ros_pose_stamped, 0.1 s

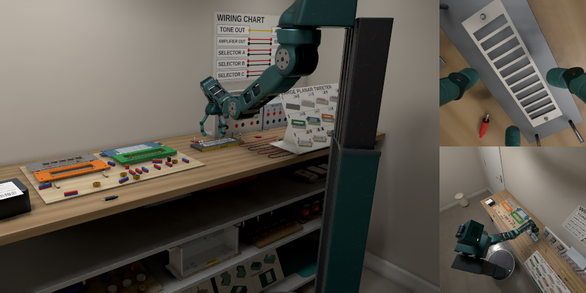R 405 -478 62, -2 1 -100, 25 97 0, 83, tips 0 -49 152, 42 24 152, -45 26 153. Base. Camera 137 1162 503, 14 -95 -29, -99 -15 2
pose: {position: {x: 0.4051, y: -0.4777, z: 0.0618}, orientation: {x: -0.125, y: -0.992, z: -0.002, w: 0.011}}
gripper: {position: 0.0833}
thumb: {thumb_x: 0.0000, thumb_y: -0.0488, thumb_z: 0.1524}
index: {index_x: 0.0421, index_y: 0.0243, index_z: 0.1524}
middle: {middle_x: -0.0454, middle_y: 0.0262, middle_z: 0.1527}
base: {forward: 0.0000, left: 0.0000, turn_left: 0.000}

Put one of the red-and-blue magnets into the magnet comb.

pose: {position: {x: 0.4051, y: -0.4778, z: 0.0756}, orientation: {x: -0.125, y: -0.992, z: -0.002, w: 0.012}}
gripper: {position: 0.0810}
thumb: {thumb_x: 0.0000, thumb_y: -0.0487, thumb_z: 0.1524}
index: {index_x: 0.0419, index_y: 0.0246, index_z: 0.1524}
middle: {middle_x: -0.0419, middle_y: 0.0245, middle_z: 0.1528}
base: {forward: 0.0000, left: 0.0000, turn_left: -0.001}
